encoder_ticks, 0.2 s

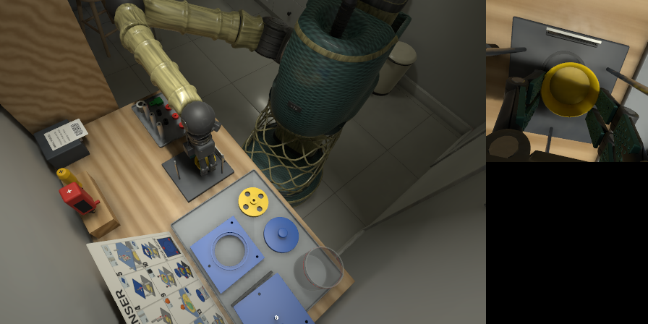R joints 112 45 79 120 106 87 -88, 610 -116 66, 1 0 -100, 32 95 1, 67. Torso joints 473. Camera 916 191 879, -42 -22 -88, -60 80 9
3325,2561,2951,3414,3253,3035,1046,67,473

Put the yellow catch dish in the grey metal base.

3319,2572,2947,3433,3244,3031,1012,61,473
